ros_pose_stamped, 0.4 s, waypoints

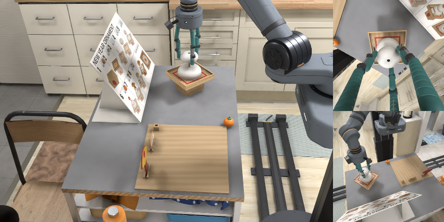R 515 -332 156, 0 0 -100, 98 -17 0, 68. Camera 437 951 892, 11 -78 -62, -99 -10 -5
pose: {position: {x: 0.5145, y: -0.3317, z: 0.1559}, orientation: {x: 0.766, y: 0.643, z: 0.001, w: 0.001}}
gripper: {position: 0.0684}

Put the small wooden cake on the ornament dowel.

pose: {position: {x: 0.5141, y: -0.3313, z: 0.1273}, orientation: {x: 0.766, y: 0.643, z: 0.001, w: 0.001}}
gripper: {position: 0.0592}
